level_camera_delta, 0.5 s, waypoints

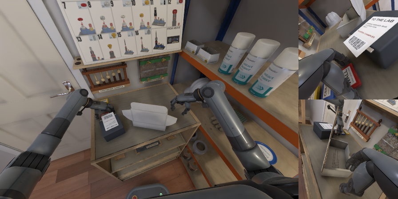R 169 496 377, -13 98 -13, -83 -3 56, 44, tips 17 16 123, 26 77 124, 6 77 124, -13 40 67. L -311 628 435, 2 100 -5, -92 0 -39, 94, tips 17 8 123, 29 -102 125, 6 -102 125, -13 -40 67. Base. Head -7 47. Camera 653, 0 73 68, 100 0 0

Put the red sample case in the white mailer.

R500500501500500500501t500500500i500500500m500500500r500500500 L500501500499500500472t500487500i499515500m500513500r500500500
